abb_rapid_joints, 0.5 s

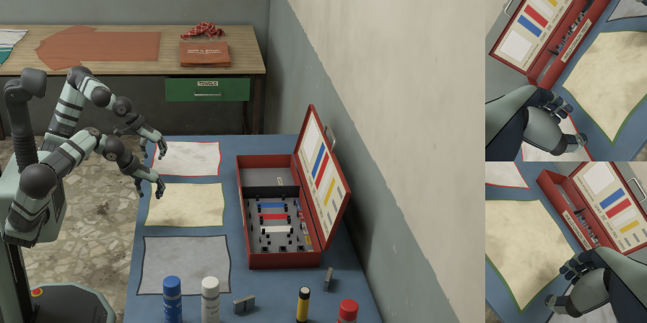R joints 159 30 65 112 67 -24 -15, 440 -110 113, -1 0 -100, 99 14 -1, 35, tips 12 16 104, 18 63 105, 3 63 105, -10 64 102. L joints 159 30 65 112 68 -24 -15, 439 114 118, 0 0 -100, -99 13 0, 35, tips 13 -15 104, 18 -63 105, 3 -63 105, -10 -64 102. Torso joints 455. Base. Camera 588 -1607 1132, 8 85 -52, 100 -8 3
T_ROB_R: MoveAbsJ [158.5,29.7,65.3,111.6,67.3,-23.5,-14.6], vmax, fine, tool0;
T_ROB_R: g_MoveTo 35.3;
T_ROB_R: Set_thumb [12.4,15.6,104.2];
T_ROB_R: Set_index [17.6,63.4,105.4];
T_ROB_R: Set_middle [3.4,63.5,105.1];
T_ROB_R: Set_ring [-10.4,64.2,102.3];
T_ROB_L: MoveAbsJ [159.2,30.0,65.5,111.5,67.9,-23.6,-15.3], vmax, fine, tool0;
T_ROB_L: g_MoveTo 35.4;
T_ROB_L: Set_thumb [12.6,-15.4,104.4];
T_ROB_L: Set_index [17.6,-63.4,105.4];
T_ROB_L: Set_middle [3.5,-63.4,105.1];
T_ROB_L: Set_ring [-10.4,-63.7,102.2];
Set_torso [455.3];
Set_base [0.0,0.0,0.0];

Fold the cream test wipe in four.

T_ROB_R: MoveAbsJ [153.3,31.6,65.3,121.8,64.5,-14.3,-7.0], vmax, fine, tool0;
T_ROB_R: g_MoveTo 35.5;
T_ROB_R: Set_thumb [12.6,15.8,104.3];
T_ROB_R: Set_index [17.6,63.6,105.5];
T_ROB_R: Set_middle [3.4,64.0,105.3];
T_ROB_R: Set_ring [-10.4,64.0,102.3];
T_ROB_L: MoveAbsJ [153.0,31.4,65.5,120.6,64.9,-13.8,-8.4], vmax, fine, tool0;
T_ROB_L: g_MoveTo 35.9;
T_ROB_L: Set_thumb [12.7,-15.0,104.4];
T_ROB_L: Set_index [17.6,-63.6,105.5];
T_ROB_L: Set_middle [3.5,-63.9,105.3];
T_ROB_L: Set_ring [-10.4,-64.0,102.2];
